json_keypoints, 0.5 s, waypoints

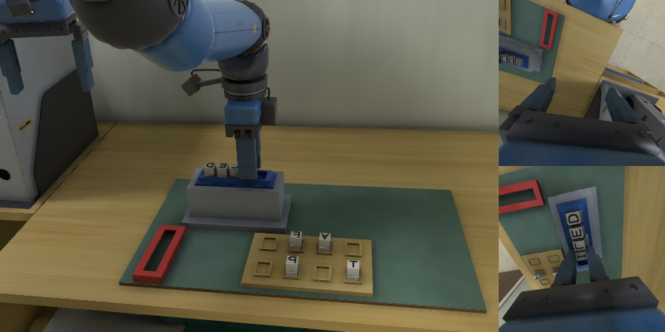R 540 -353 99, 0 -1 -100, 99 -16 0, 25. L 527 -71 259, 0 0 -100, 0 100 0, 94. Camera -232 -375 518, 88 3 -48, 0 -100 -5
{"right": {"points": [540.0, -352.3, 219.4, 517.9, -349.5, 99.3, 562.2, -356.8, 99.4]}, "left": {"points": [526.8, -71.1, 378.5, 526.7, -14.0, 258.5, 526.8, -128.0, 258.5]}}

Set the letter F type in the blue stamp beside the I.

{"right": {"points": [510.8, -373.2, 239.4, 487.9, -369.7, 119.5, 532.3, -376.9, 119.2]}, "left": {"points": [526.7, -71.1, 378.4, 526.7, -14.1, 258.4, 526.7, -128.1, 258.4]}}
